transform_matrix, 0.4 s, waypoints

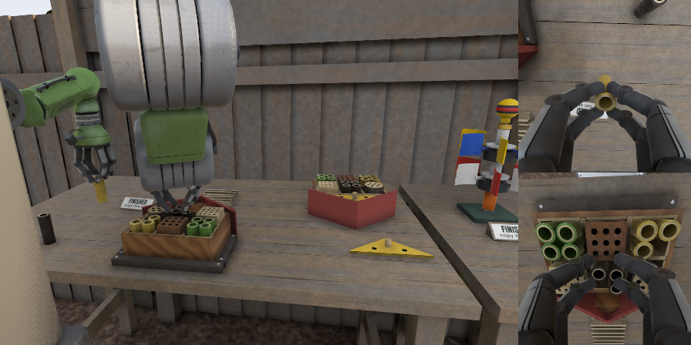R 425 -117 119, 2 -2 -100, 22 98 -2, 24, tips 19 -20 147, 18 20 147, -18 20 146, -18 -20 147. L 602 142 144, 0 0 -100, 21 98 0, 2, tips 19 10 146, 18 -8 146, -18 -8 146, -18 10 146. Base. Camera -292 -278 404, 96 -5 -29, -6 -100 -2
right matrix: -0.976 0.218 0.024 0.425 0.217 0.976 -0.023 -0.117 -0.028 -0.017 -0.999 0.119; gripper: 0.024; thumb: 0.019 -0.020 0.147; index: 0.018 0.020 0.147; middle: -0.018 0.020 0.146; ring: -0.018 -0.020 0.147
left matrix: -0.977 0.215 0.005 0.602 0.215 0.977 -0.004 0.142 -0.005 -0.003 -1.000 0.144; gripper: 0.002; thumb: 0.019 0.010 0.146; index: 0.018 -0.008 0.146; middle: -0.018 -0.008 0.146; ring: -0.018 0.010 0.146
base: 0.000 0.000 0.000

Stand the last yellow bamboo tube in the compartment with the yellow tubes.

right matrix: -0.973 0.219 0.069 0.437 0.217 0.976 -0.034 -0.220 -0.075 -0.018 -0.997 0.119; ring: -0.018 -0.021 0.147
left matrix: -0.977 0.215 -0.002 0.550 0.215 0.977 -0.003 0.091 0.001 -0.003 -1.000 0.184; gripper: 0.000; thumb: 0.019 0.009 0.146; index: 0.018 -0.005 0.145; middle: -0.018 -0.006 0.145; ring: -0.018 0.007 0.145
